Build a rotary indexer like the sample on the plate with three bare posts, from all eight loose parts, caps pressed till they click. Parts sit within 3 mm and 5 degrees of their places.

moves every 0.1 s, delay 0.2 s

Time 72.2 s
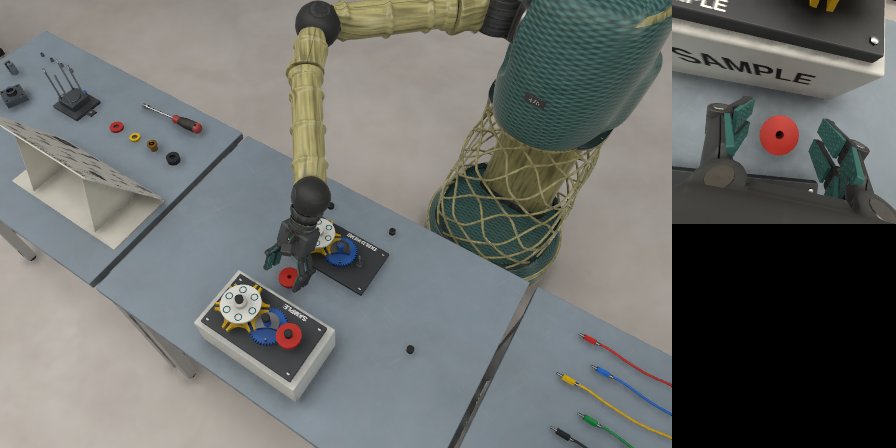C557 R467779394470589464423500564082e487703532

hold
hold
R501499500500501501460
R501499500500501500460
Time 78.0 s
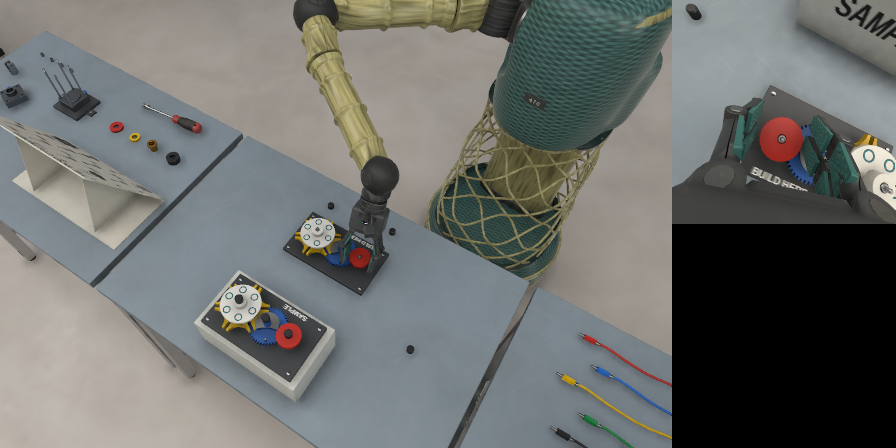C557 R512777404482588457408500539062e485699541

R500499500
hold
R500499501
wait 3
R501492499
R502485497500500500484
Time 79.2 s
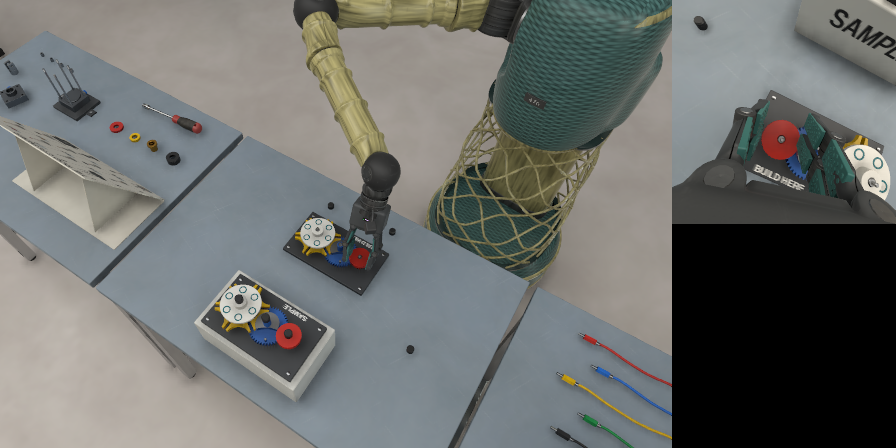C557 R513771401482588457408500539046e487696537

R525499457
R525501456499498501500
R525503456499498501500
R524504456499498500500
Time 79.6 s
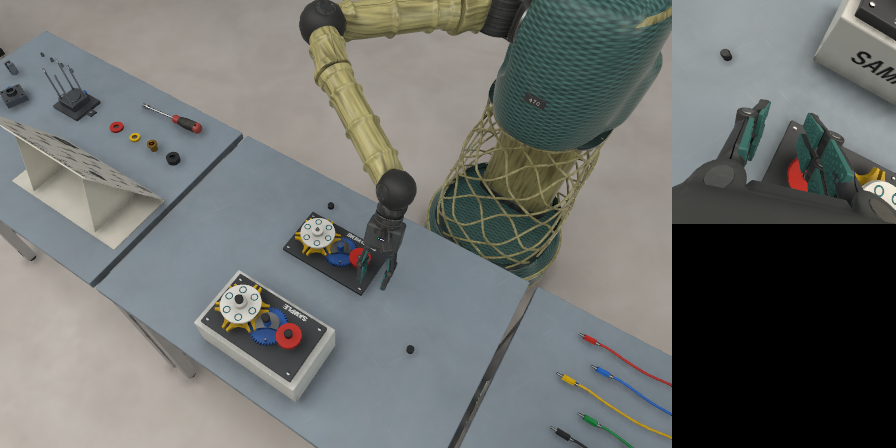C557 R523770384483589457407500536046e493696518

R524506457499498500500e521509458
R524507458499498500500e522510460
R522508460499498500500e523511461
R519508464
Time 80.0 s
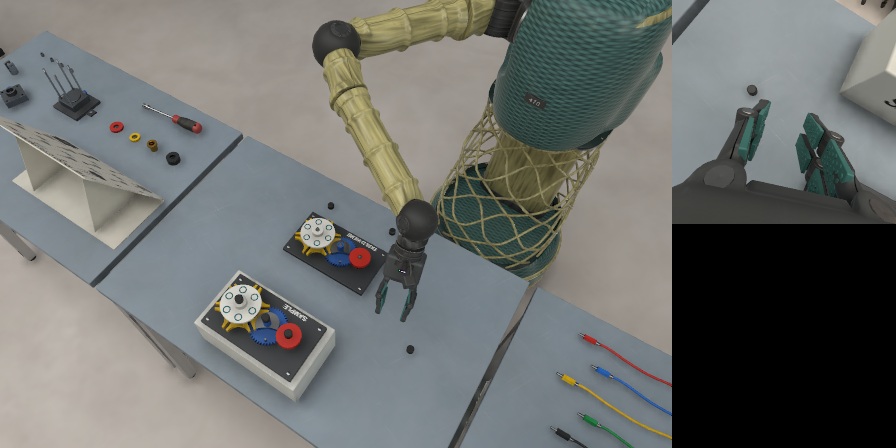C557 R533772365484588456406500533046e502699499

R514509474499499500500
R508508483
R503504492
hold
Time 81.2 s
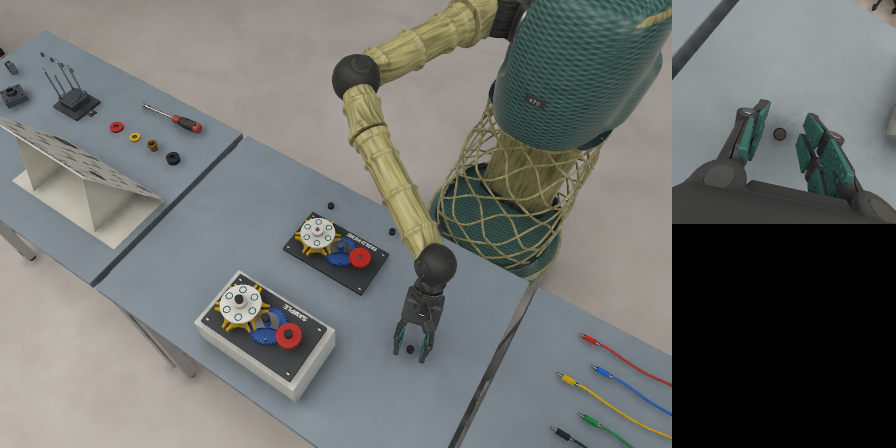C557 R540784349486588455405501531046e511707486

hold
hold
R500500500500500501460
R500500500500500501460
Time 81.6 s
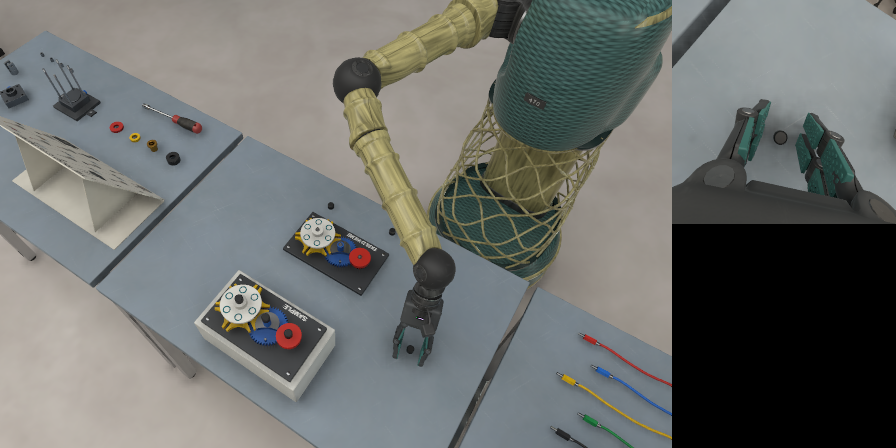C557 R540786348485588455405500531046e511708486

R501500500500500500460
R501500500500500500470
R500500500
hold
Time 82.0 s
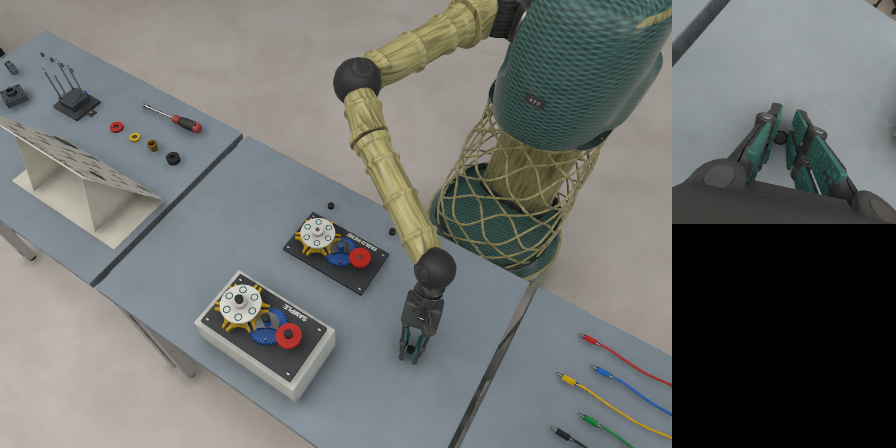C557 R540786348485588455405500531016e511708486

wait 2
R500492501
R498484504
R493479515500501500500
R488480526501503500500
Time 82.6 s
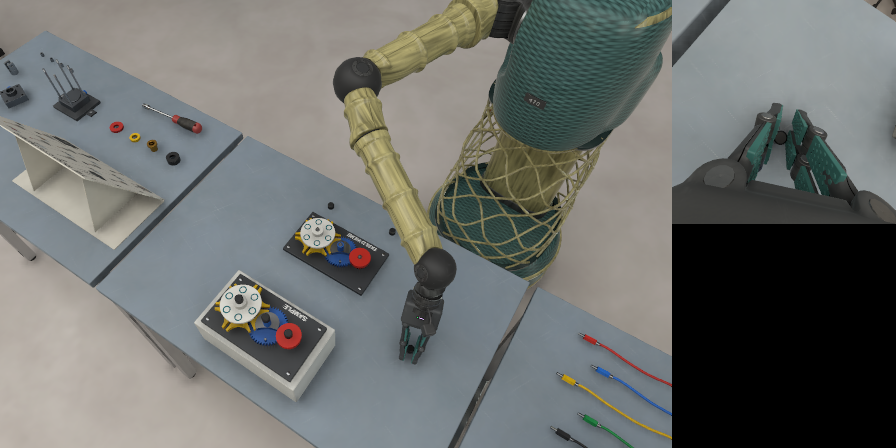C557 R540784349485588455405500531016e510706487

R482482536501504499500
R479484542500505499500e476489537
R478486545500506500500e476492540
R478489545501506500500e479489540
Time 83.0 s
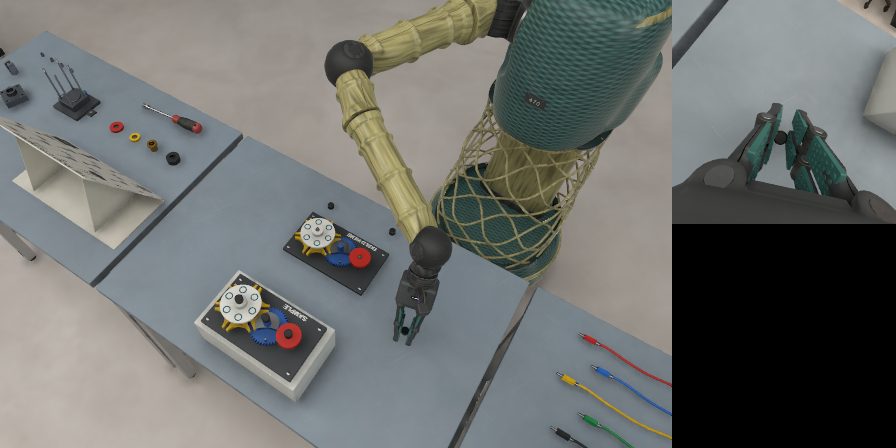C557 R534775361483588456407500536016e502699500

R478490545501506500500e481489540
R478491546501506500500e482492541
R478492546501506500500e483495542
R478493545501506499500
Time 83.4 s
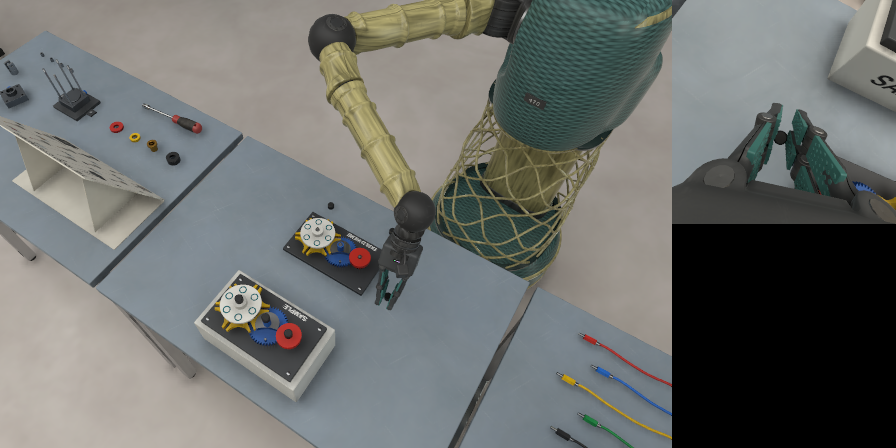C557 R525771381479588457410500544016e493695518

R479495543501506499500
R481497539501505500500
R486501529
R491504518
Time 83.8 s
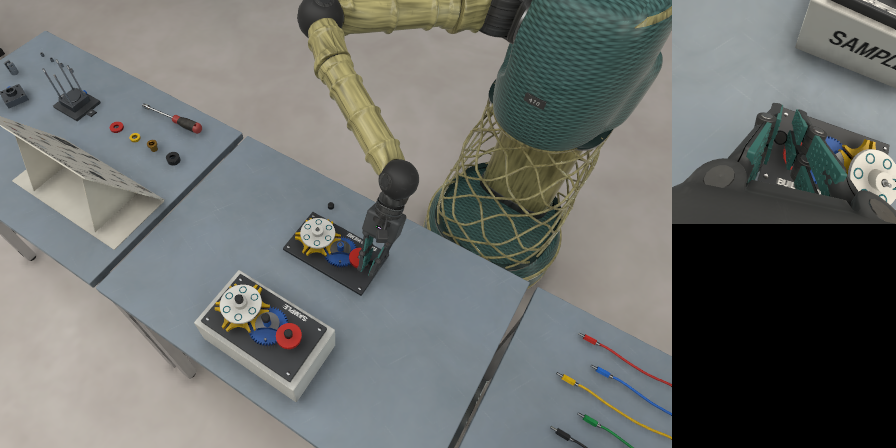C557 R516768400476588459414500551016e487694536

R496504508
hold
hold
hold
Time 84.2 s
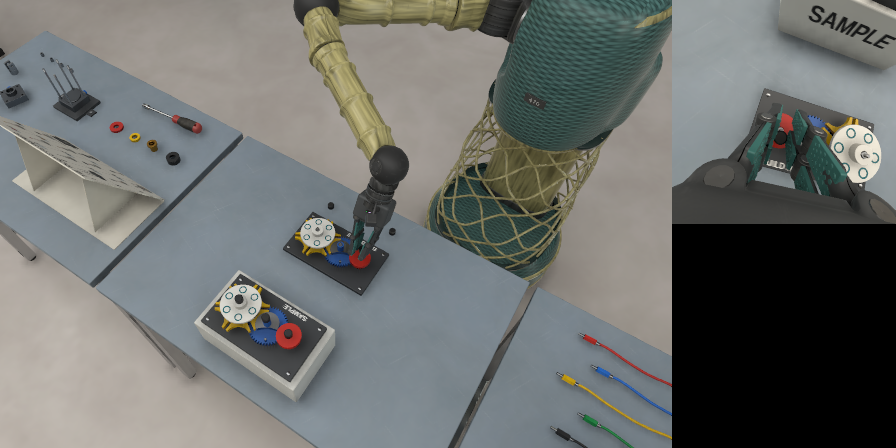C557 R512769407475588460415500552016e486694541

R497502496
R495504493
R497504495
R499503498
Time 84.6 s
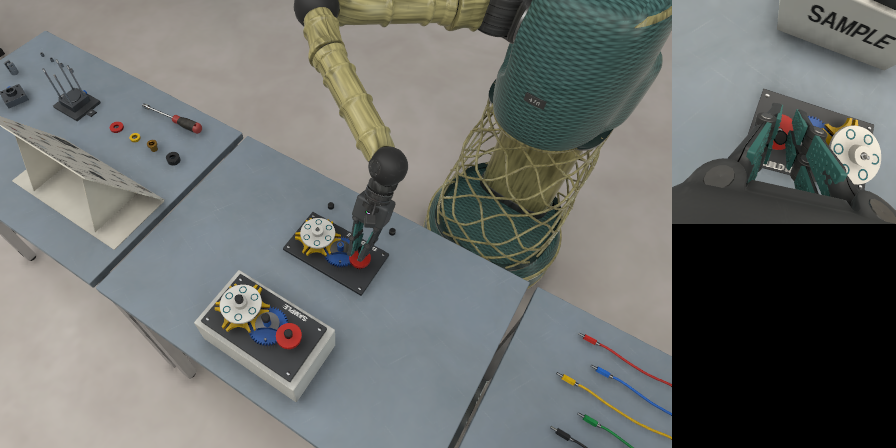C557 R512769406475588460415500552016e486694540

R500504500
R501505500
R501506500
R501506500
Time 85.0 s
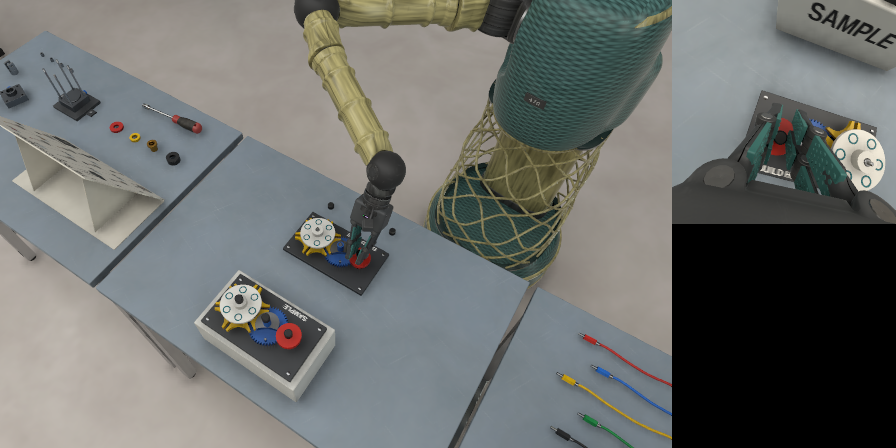C557 R511772405475588460415500552016e486695539

R500507500
R500507500
hold
hold
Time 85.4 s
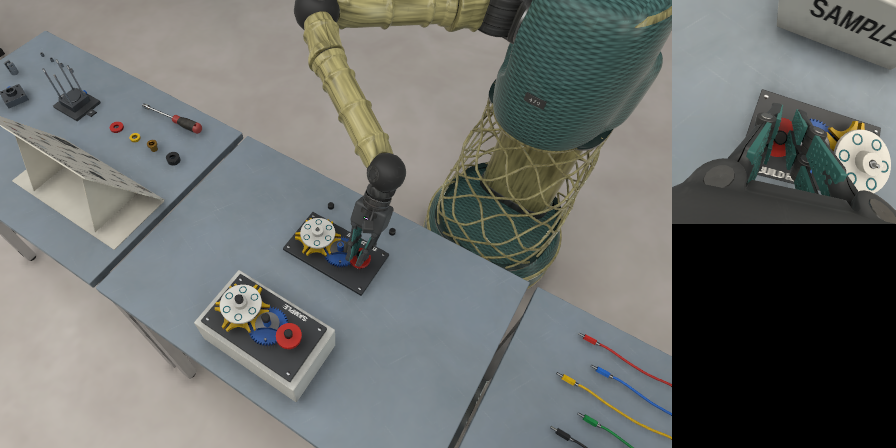C557 R511773405475588460415500552016e486696539

R500501500
R500497500500500500500
R500496500
hold
hold
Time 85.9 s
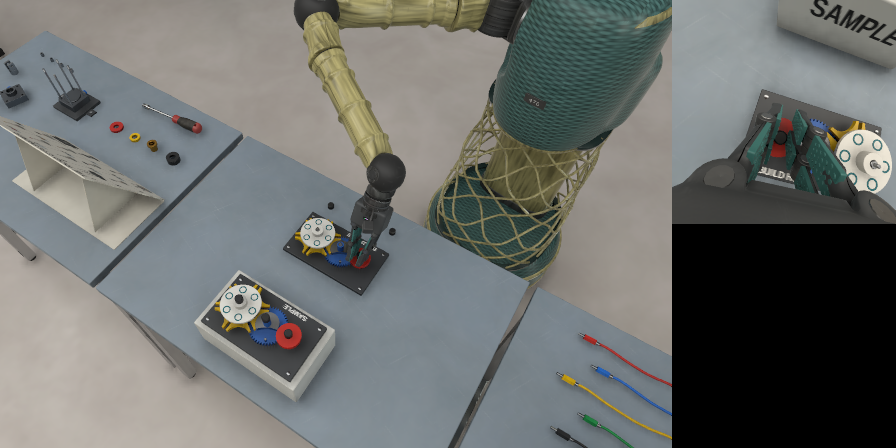C557 R511773405475588460415500553016e486696539

R500496500500500500514
hold
hold
hold
hold
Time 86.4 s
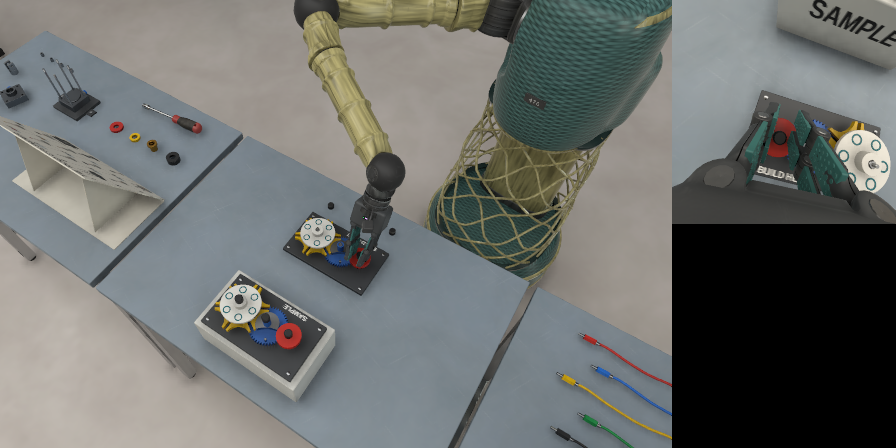C557 R511772405475588460415500553031e486695539

hold
hold
R501492500e500499501
R502484502500500500515e500496503
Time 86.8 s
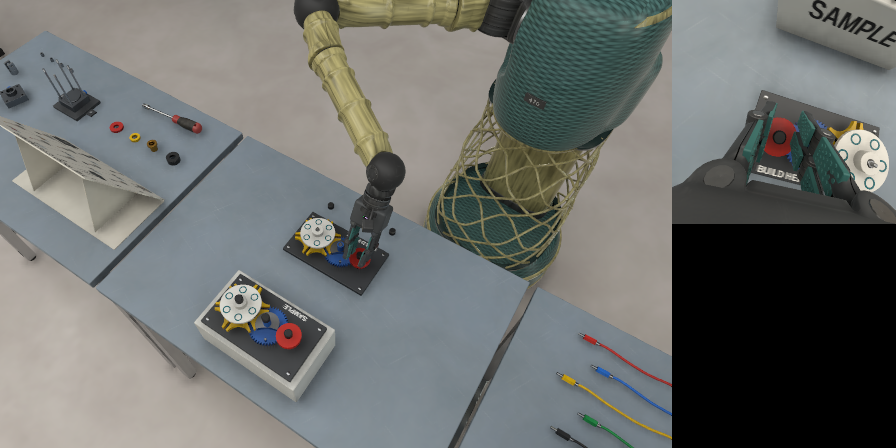C557 R511772405475588460415500553030e486695539

R508484509
R514489517501500500500
R521498526501499500500
R527505532501498500500
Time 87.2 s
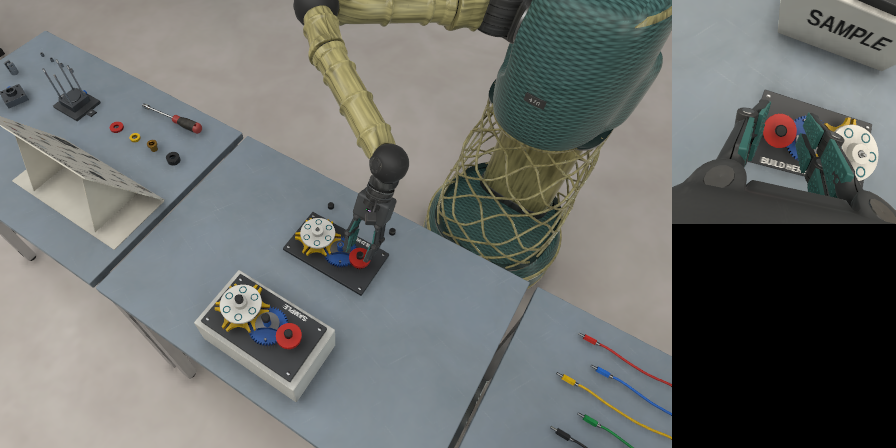C557 R514766409475588460415500553046e486693543

R530510536e496503519
R531513536502499499500e496507516
R529516533
R525516528502499499500
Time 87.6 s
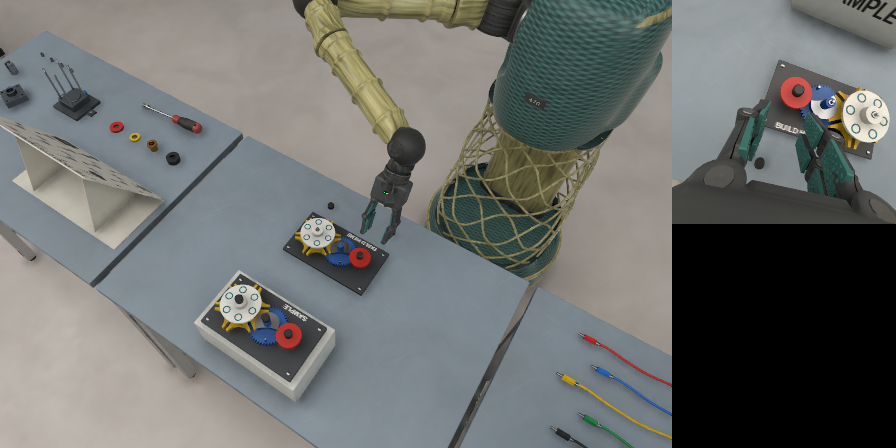C557 R527770423477589460414500551045e485694550

R518515520
R510513511
R504508504
hold
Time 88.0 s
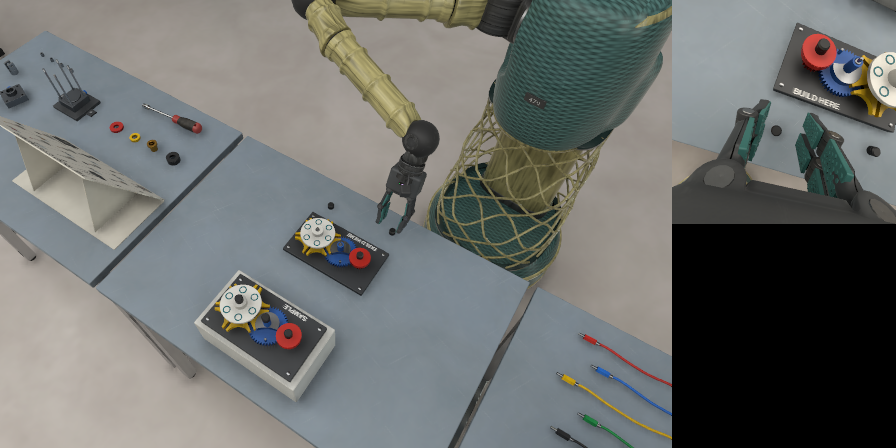C557 R535776432478589461413500550046e484696553

hold
hold
R500507497
R499514495
R499517495
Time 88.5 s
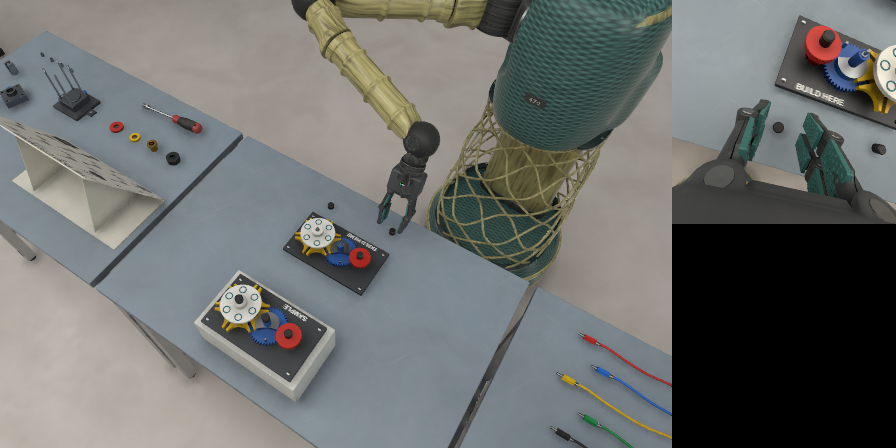C557 R535778432478590462413500550045e484697552

R499515496
R500512497
R500509497
R500505498
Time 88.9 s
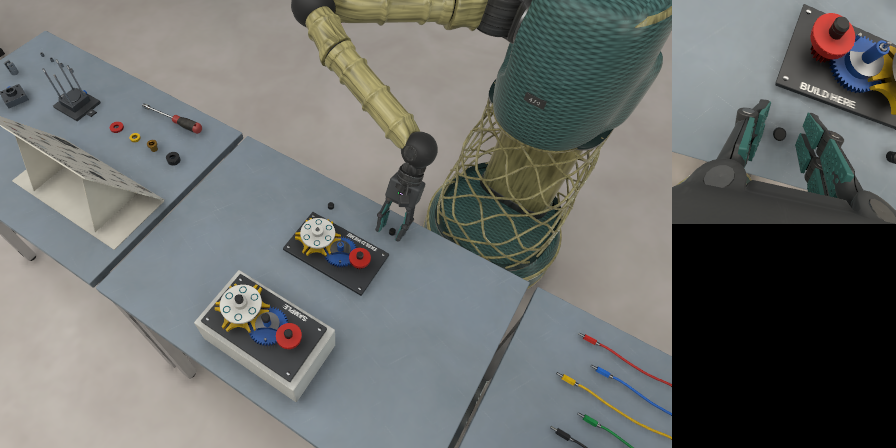C557 R535785430478590462413500550046e484700550

hold
hold
R500500500500500500460
R500500500500500500460
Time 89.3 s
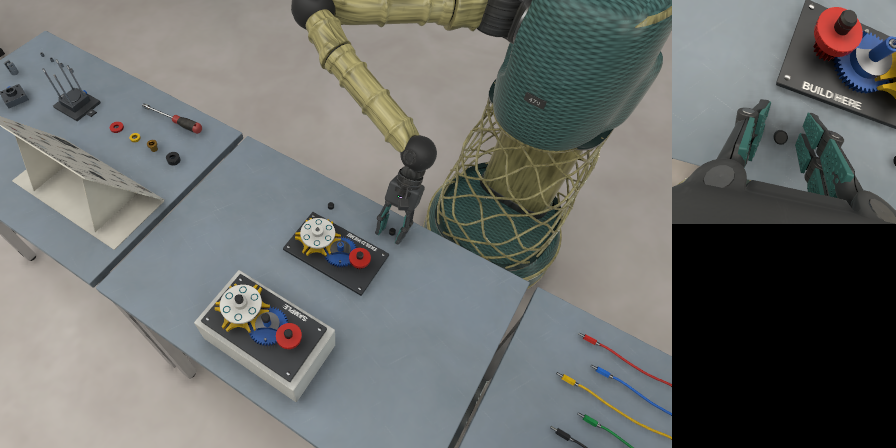C557 R535786430478590462413500550046e484700549

R500500500500500500460
R500500500500500500468
R500500500
Re499504502
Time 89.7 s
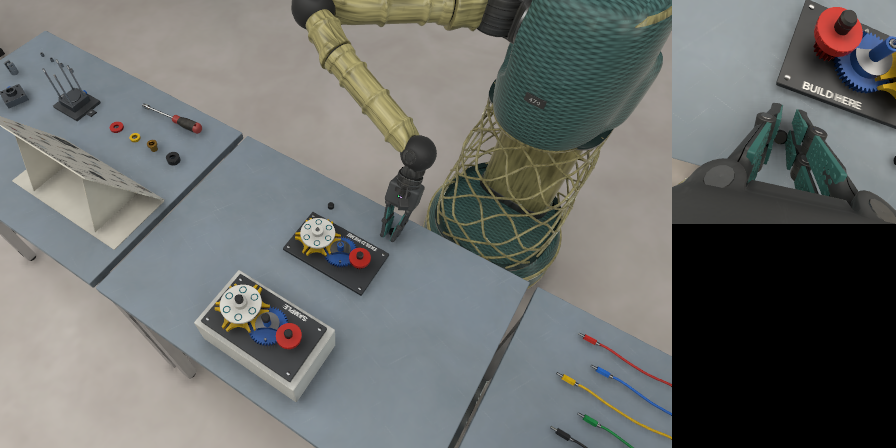C557 R534786430478590462413500550016e484700549

hold
hold
hold
hold
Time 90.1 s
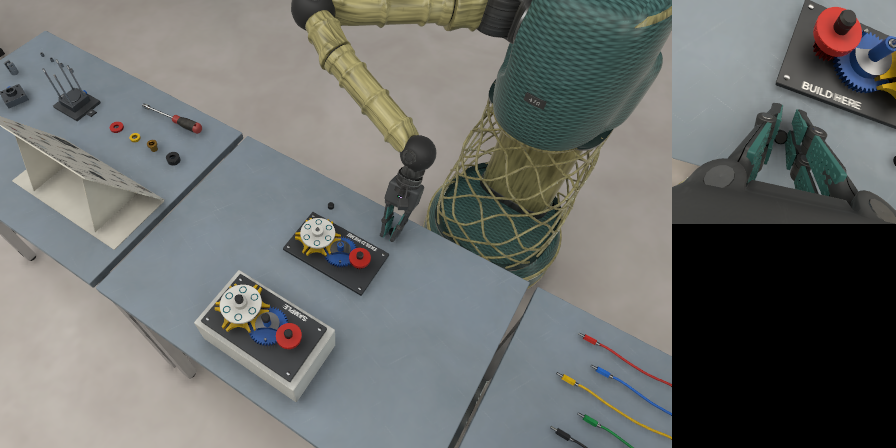C557 R534786430478590462413500550016e484702550

hold
R500492500
R498483499
R489476494500501500500
R478474489500502500500
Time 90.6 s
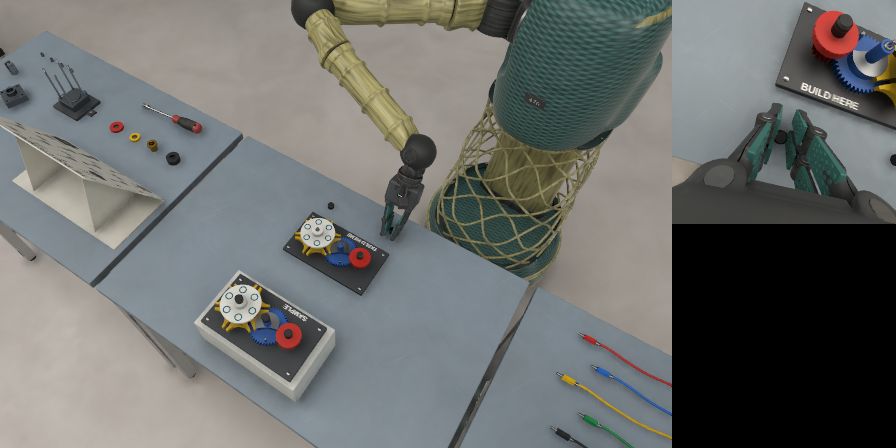C557 R534783430478590462413500550016e484700550

R469476485500503500500
R463478483500504500500
R461480482500505500500e501495500
R460483481500504501500e500498500
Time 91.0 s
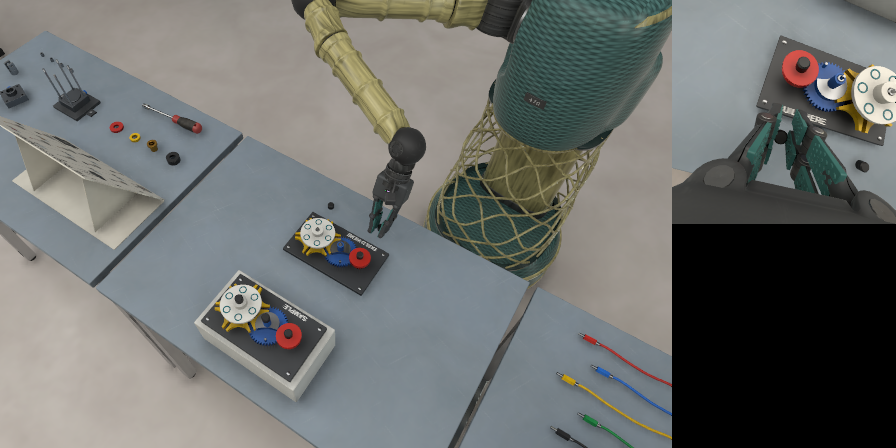C557 R523773425477590463415500553016e484695552

R462487482500504501500
R466490484499503500500
R476496488499502500500
R485501493
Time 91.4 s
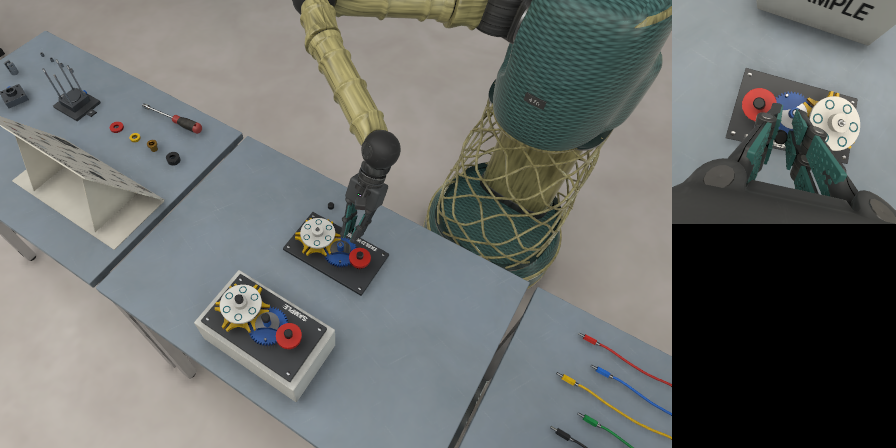C557 R504766417475590464419500558016e485693551

R493502497
hold
hold
hold
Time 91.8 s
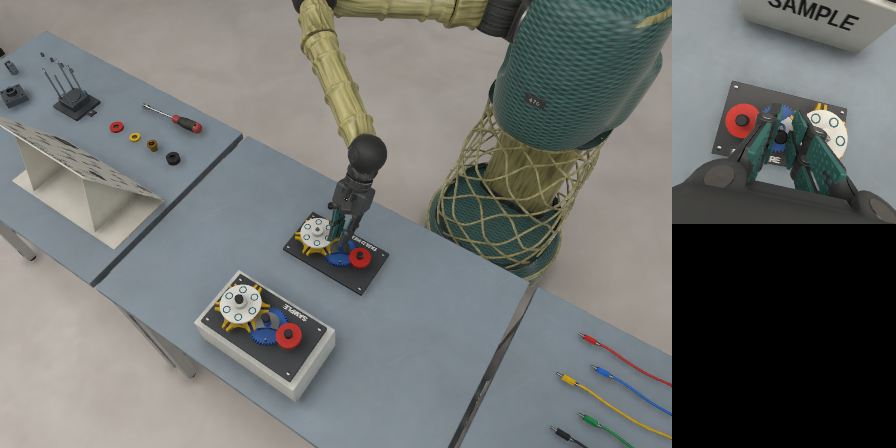C557 R500767415474590464419500559016e485694551

R498502496
R496504492
R497505494
R499504498
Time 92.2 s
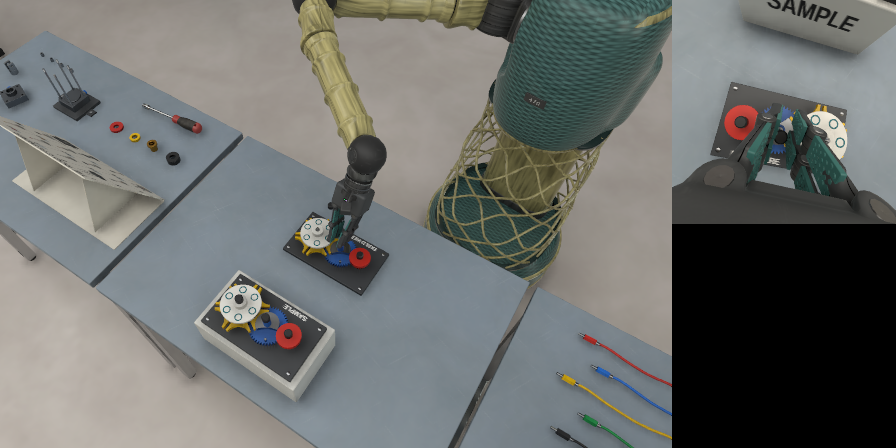C557 R499768413474590464419500559016e485694549

R500504500
R501505500
R501506500
R500506500
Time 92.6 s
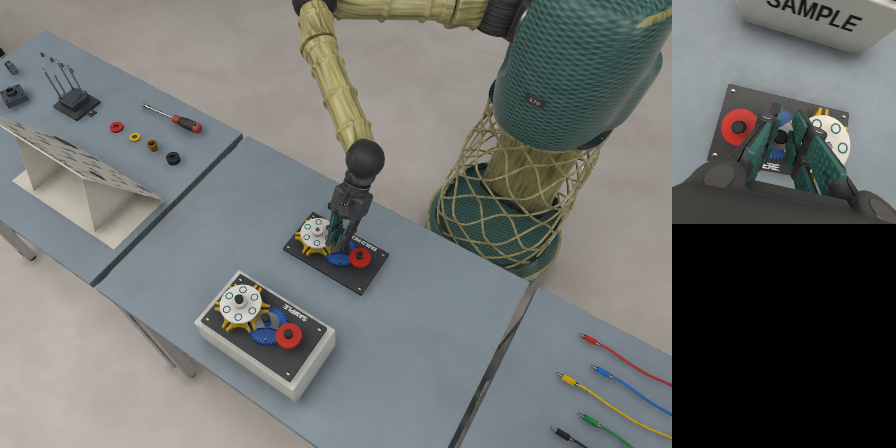C557 R499770413474590464419500559016e485695548

R500509500
R500509499
hold
R501505500
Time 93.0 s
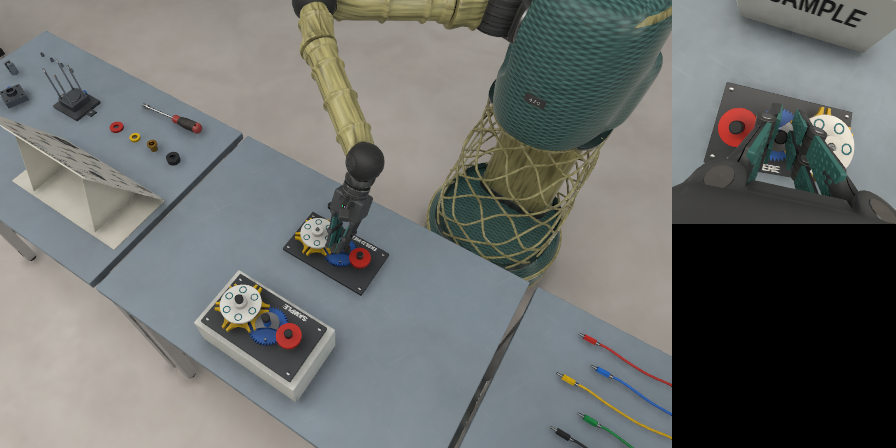C557 R499771413474590464419500559016e485695548

R501501500
R501496500
R501495500
hold
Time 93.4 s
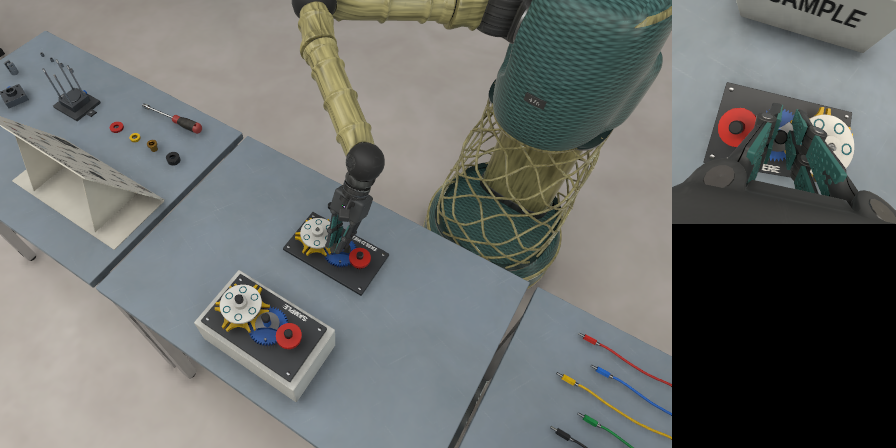C557 R499771413474590464419500559016e485695548

hold
R501495500500500500515
hold
hold
hold
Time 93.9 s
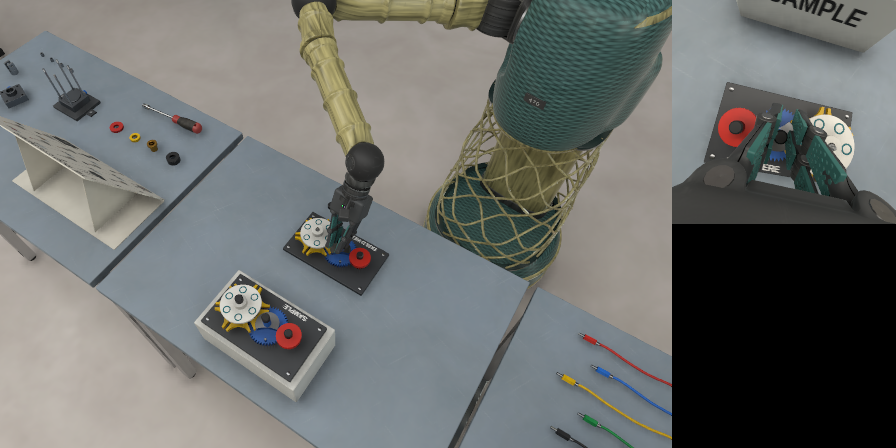C557 R499771413474590464419501559021e485695549

hold
R500501500
hold
hold
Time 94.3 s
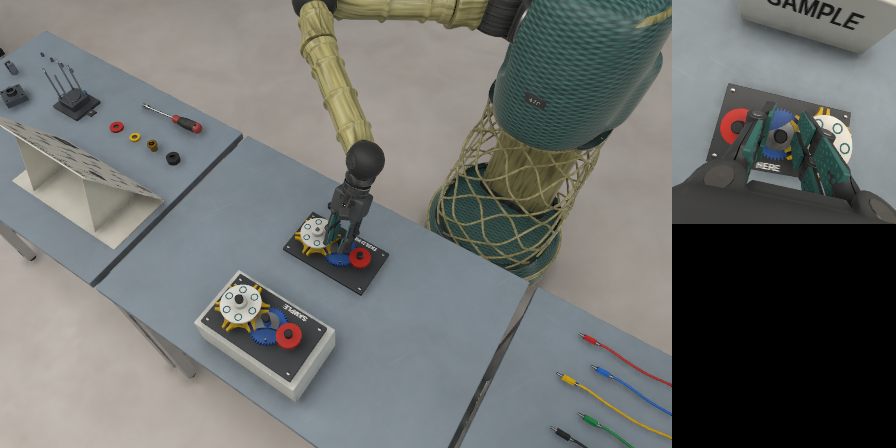C557 R499770413474590464419501559031e485695549

R500492500
R500484503500500500515
R499484514500502501500e499495513
R498490526500503501500e497499524
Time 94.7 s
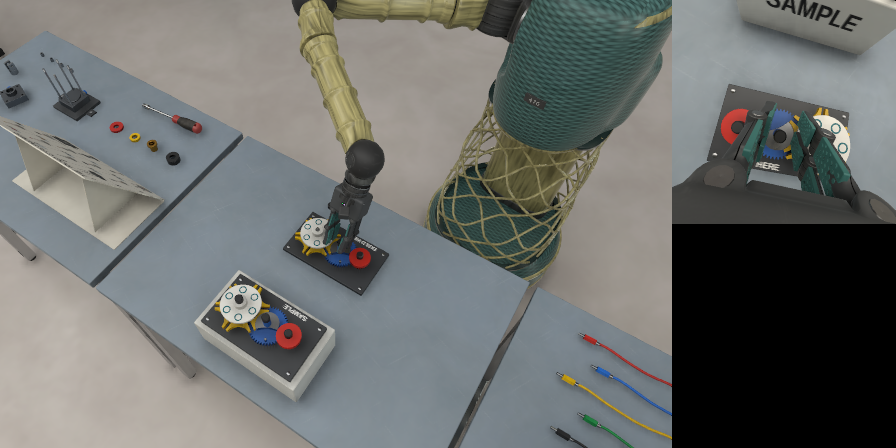C557 R499767413474590464419501559035e485693549

R496500538500504500500e496503535
R494507547500506500500e496506543
R494513550500507500500
R494515550501507500500
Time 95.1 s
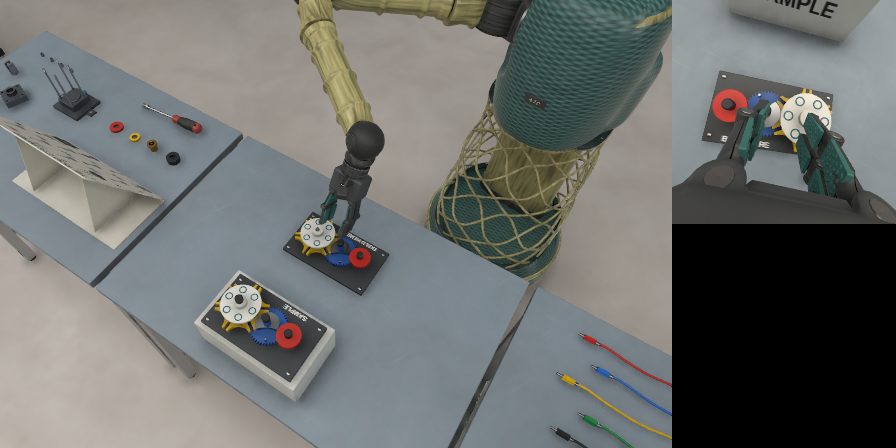C557 R497766429471589465423500564046e483694564

R494518547501506500500
R495518541500505500500
R496517529500504500500
R497513516
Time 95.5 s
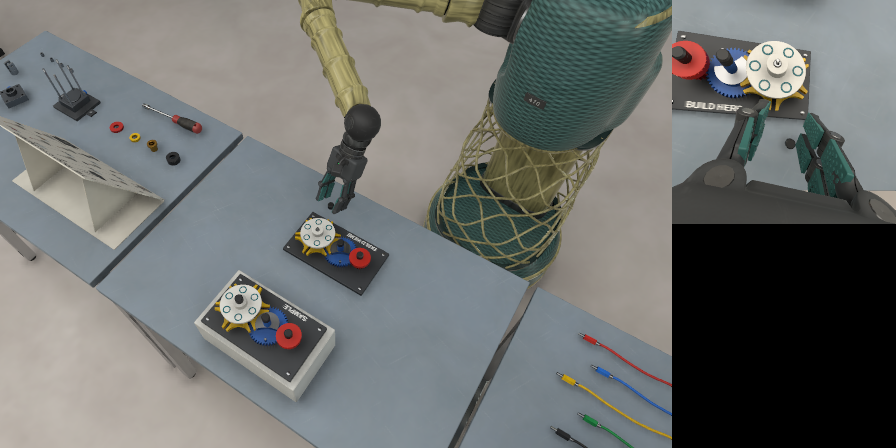C557 R495773449468589468429500571046e484698582

R499507506
R499502502
hold
hold
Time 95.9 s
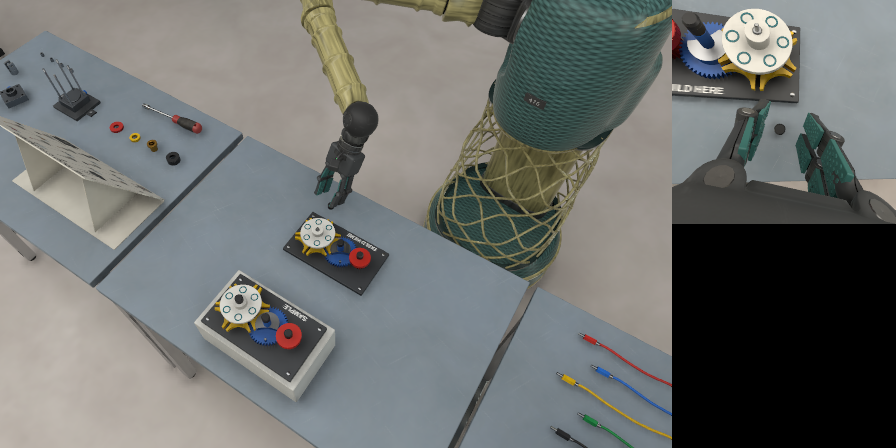C557 R494777454468589469431500572046e484700586

R500507498
R499514497
R498516496
R497514496
